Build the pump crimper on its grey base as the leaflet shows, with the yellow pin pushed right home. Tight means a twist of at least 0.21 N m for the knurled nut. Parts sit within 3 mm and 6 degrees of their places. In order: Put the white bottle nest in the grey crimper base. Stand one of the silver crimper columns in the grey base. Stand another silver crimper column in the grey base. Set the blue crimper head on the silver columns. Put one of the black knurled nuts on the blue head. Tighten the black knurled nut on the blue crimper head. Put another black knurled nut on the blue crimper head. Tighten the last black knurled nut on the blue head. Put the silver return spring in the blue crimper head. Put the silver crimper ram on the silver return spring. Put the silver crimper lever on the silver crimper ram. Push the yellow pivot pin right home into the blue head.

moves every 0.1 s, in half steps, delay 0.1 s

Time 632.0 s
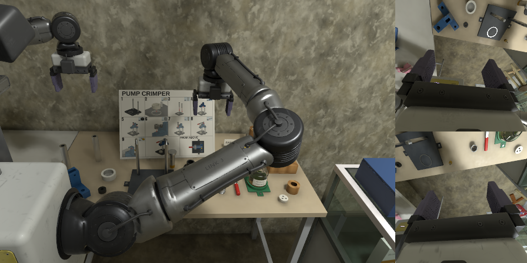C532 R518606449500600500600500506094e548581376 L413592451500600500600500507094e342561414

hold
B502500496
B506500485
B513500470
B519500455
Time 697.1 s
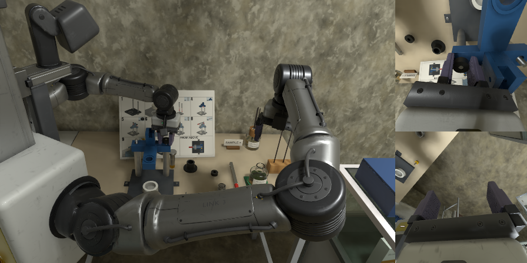C532 R561606409500600500590500456094e551581331 L480649468500600500407500536028e399598479

L500500500500616500500
L500500500500616500500e501510502
L500500500500616500500
L500500500500608500510
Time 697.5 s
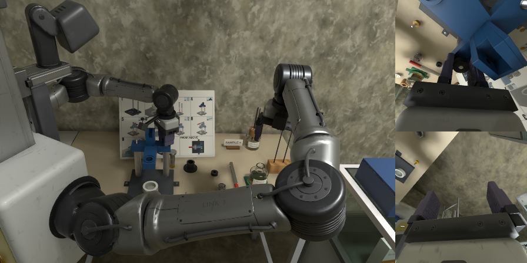C532 R561606409500600500590500456094e551581331 L480649468500600500463500593028e399601480

L500500500500568500505
L500500500500528500500
hold
hold
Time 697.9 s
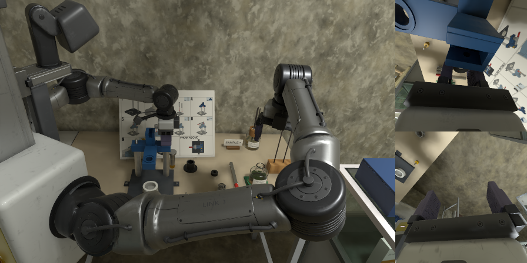C532 R561606409500600500590500456094e551581331 L480649468500600500494500600033e399602480

hold
L500500500500492500500e504492498
L500500500500454500500e499488498
L500500500500412500500
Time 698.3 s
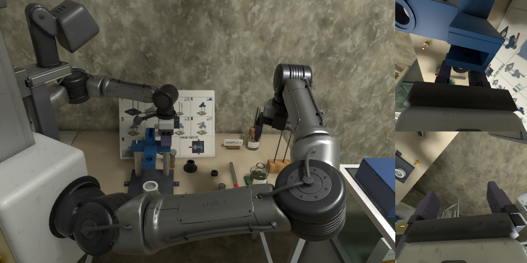C532 R561606409500600500590500456094e551581331 L480649468500600500481500598033e399601480

L500500500500390500500
L500498500500386500500e501486497
L500500500500384500500
L500500500500384500500e501484497
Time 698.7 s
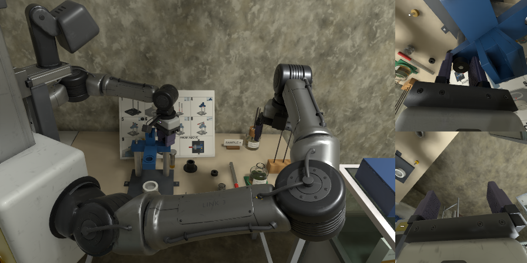C532 R561606409500600500590500456094e551581331 L480649468500600500416500555033e399599479

L500502500500384500500
L500498500500384500500e503484496
L500500500500384500500
L500498500500384500500e502482495
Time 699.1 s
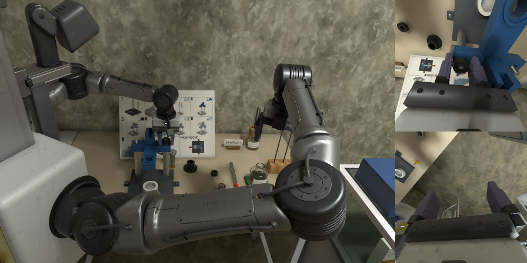C532 R561606409500600500590500456094e551581331 L480649468500600500403500476033e399596479

L500500500500384500500
L500500500500386500500e502482495
L500500500500386500500
L500500500500384500500e502482495
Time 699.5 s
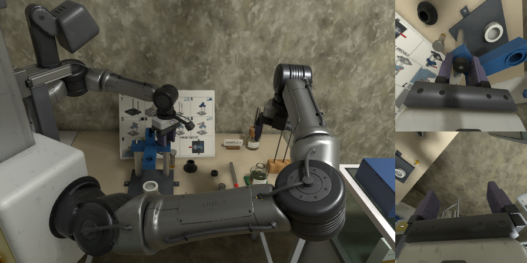C532 R561606409500600500590500456094e551581331 L480649468500600500452500413033e399593478

L500500500500384500500
L500500500500384500500e501478493
L500500500500386500500
L500498500500384500500e502474490
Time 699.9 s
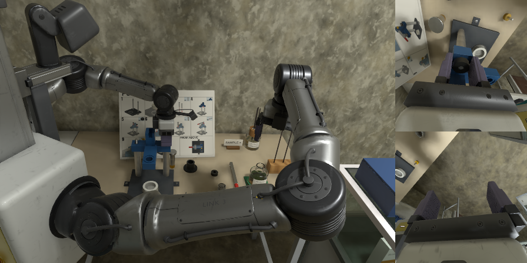C532 R561606409500600500590500456094e551581331 L480649468500600500531500405033e400589476

L500500500500384500500
L500500500500386500500e502476490
L500500500500386500500
L500500500500384500500e503474487
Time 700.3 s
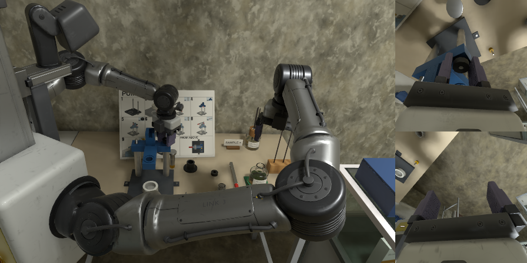C532 R561606409500600500590500456094e551581331 L480649468500600500591500458033e401584474

L500500500500384500500
L500500500500384500500e505472484
L500500500500386500500
L500498500502386499500
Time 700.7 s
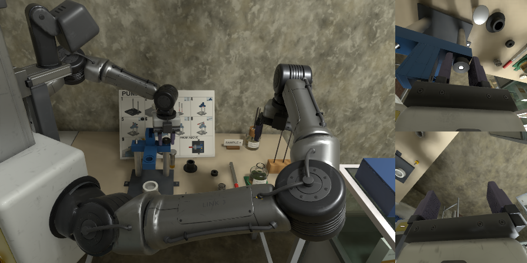C532 R561606409500600500590500456094e551581331 L480649468500600500592501539033e402579471

L500500500500386500500e508470480
L500500500500392500500
L500500500500430500500
hold
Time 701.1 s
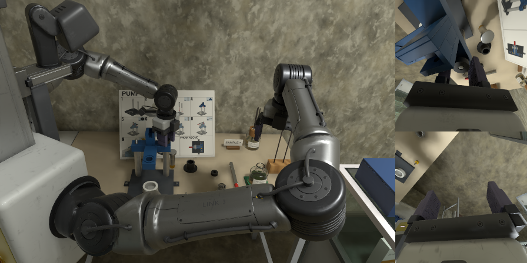C532 R561606409500600500590500456094e551581331 L480649468500600500545500589033e404574468

L500500500500496500500
L500500500500500500466
hold
hold
hold
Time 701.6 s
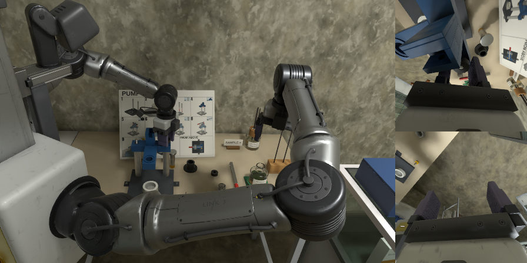C532 R561606409500600500590500456094e551581331 L480649468500600500544500590033e404574468

hold
hold
hold
hold
L500500500500546500500
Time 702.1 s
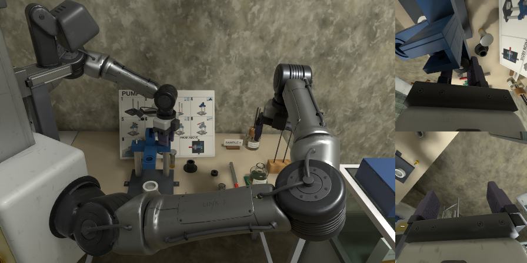C532 R561606409500600500590500456094e551581331 L480649468500600500544500590028e404574468

L500500500500592500500e492520515
L500500500500614500500
L500500500500614500500
L500500500500614500500e491528518
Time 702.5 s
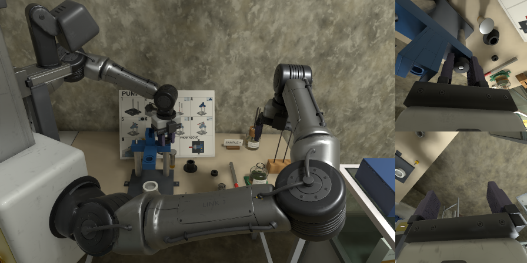C532 R561606409500600500590500456094e551581331 L480649468500600500592500539028e402579472

L500500500499616498500
L500500500500616500500e491522513
L500500500500616500500
L500500500498616501500e496522511
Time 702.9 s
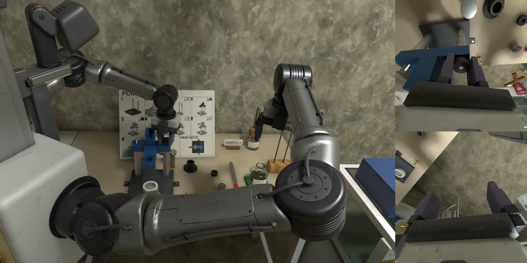C532 R561606409500600500590500456094e551581331 L480649468500600500591500459028e400584474

L500500500498616501500
L500500500500614500500
L500500500500614500500e497522508
L500500500500616500500
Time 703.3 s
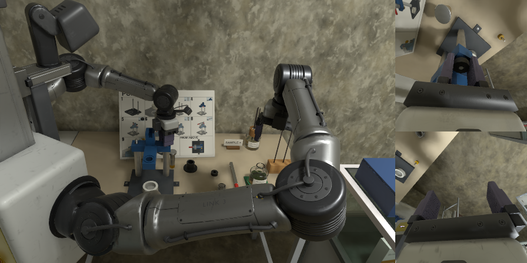C532 R561606409500600500590500456094e551581331 L480649468500600500532500405028e400589477

L500500500500616500500e498516505
L500500500500616500500
L500500500500616500500e498516505
L500500500500616500500
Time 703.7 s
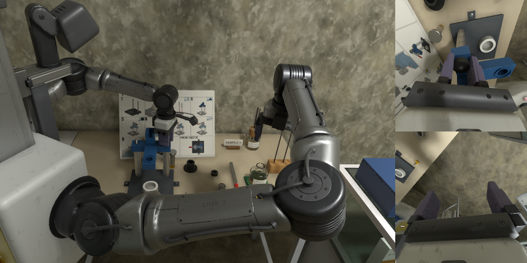C532 R561606409500600500590500456094e551581331 L480649468500600500452500412028e399593478

L500500500500616500500e497512504
L500500500500614500500
L500500500500614500500
L500500500500616500500e497512504
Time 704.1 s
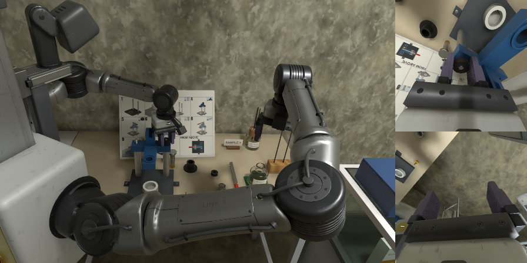C532 R561606409500600500590500456094e551581331 L480649468500600500403500475028e399597479

L500500500500616500500
L500500500500616500500
L500500500500616500500e501512502
L500500500500616500500
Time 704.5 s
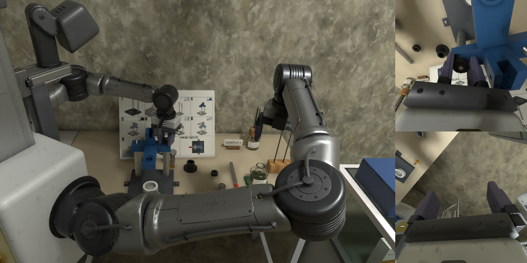C532 R561606409500600500590500456094e551581331 L480649468500600500416500554028e399599479

L500500500500614500500
L500500500500614500500e501510502
L500500500500608500510
L500500500500570500505
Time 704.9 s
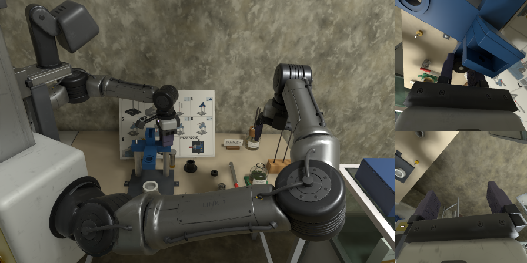C532 R561606409500600500590500456094e551581331 L480649468500600500481500598028e399601480

L500500500500528500500
hold
hold
hold
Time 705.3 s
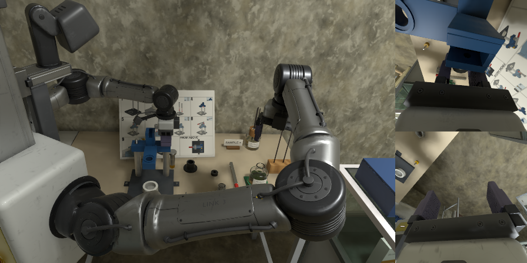C532 R561606409500600500590500456094e551581331 L480649468500600500493500600033e399602480

L500500500500492500500
L500500500500454500500
L500500500500414500500e499488498
L500500500500390500500
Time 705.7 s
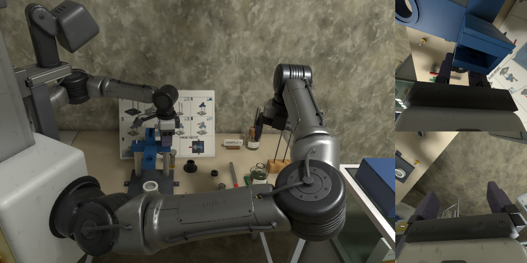C532 R561606409500600500590500456094e551581331 L480649468500600500463500593033e399601480

L500500500500386500500
L500498500500386500500e501486497
L500498500500386500500
L500500500500384500500e503482496
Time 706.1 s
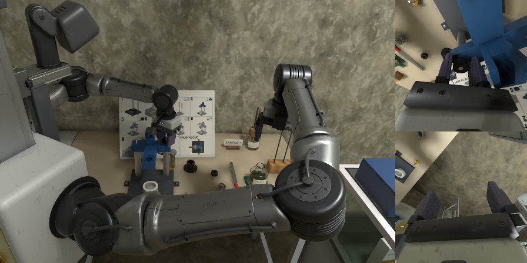C532 R561606409500600500590500456094e550581331 L480649468500600500407500537033e399599479

L500502500500384500500
L500498500500386500500
L500500500500386500500e504486496
L500500500500386500500
